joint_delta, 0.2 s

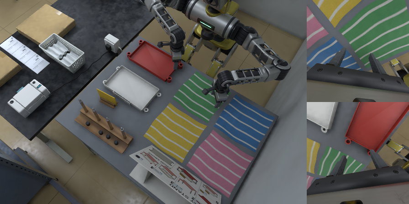R joints 127 14 -108 95 -55 81 -62, 394 -12 140, 0 0 -100, -72 -69 0, 71. L joints 115 58 -103 99 104 -96 -5, 440 294 108, 0 0 -100, -72 -69 0, 70. Torso joints 237. Base. Camera 1097 405 1236, -35 -29 -89, -62 78 -1

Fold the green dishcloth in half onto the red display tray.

R495465490480503480576495 L491509505510496500433495 B500500500
